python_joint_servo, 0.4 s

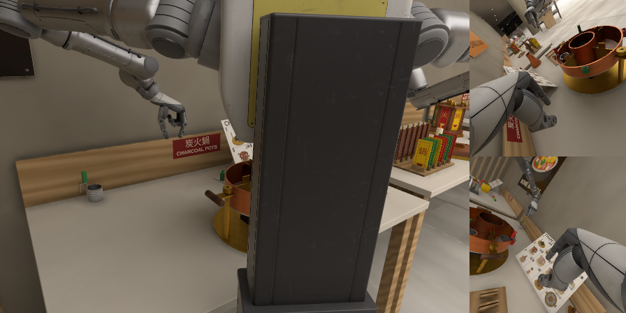R joints 34 84 -60 90 -18 53 75, 546 -355 322, 12 41 -90, 24 87 43, 21, tips 14 25 134, 16 78 136, 7 47 80, -11 43 72. L joints 59 86 -80 127 99 -31 -30, 496 284 262, 0 -2 -100, -29 96 -2, 14, tips 15 -29 134, 17 -72 136, 7 -47 80, -11 -44 72. Torso joints 860. Base. Camera -595 183 577, 94 -9 -34, -9 -100 3
right.servo_j([0.592, 1.462, -1.045, 1.579, -0.313, 0.916, 1.304])
right.gripper.move(0.021)
right.move_thumb(0.014, 0.025, 0.134)
right.move_index(0.016, 0.078, 0.136)
right.move_middle(0.007, 0.047, 0.080)
right.move_ring(-0.011, 0.043, 0.072)
left.servo_j([1.027, 1.495, -1.397, 2.215, 1.725, -0.546, -0.530])
left.gripper.move(0.014)
left.move_thumb(0.015, -0.029, 0.134)
left.move_index(0.017, -0.072, 0.136)
left.move_middle(0.007, -0.047, 0.080)
left.move_ring(-0.011, -0.044, 0.072)
torso.move(0.860)
base.move(0.000, 0.000, 0.000)

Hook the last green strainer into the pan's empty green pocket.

right.servo_j([0.590, 1.456, -1.047, 1.574, -0.314, 0.915, 1.299])
right.move_index(0.017, 0.077, 0.135)
right.move_middle(0.006, 0.048, 0.080)
right.move_ring(-0.010, 0.043, 0.071)
left.servo_j([0.957, 1.596, -1.334, 2.035, 2.033, -0.598, -0.848])
left.move_index(0.016, -0.072, 0.136)
torso.move(0.863)
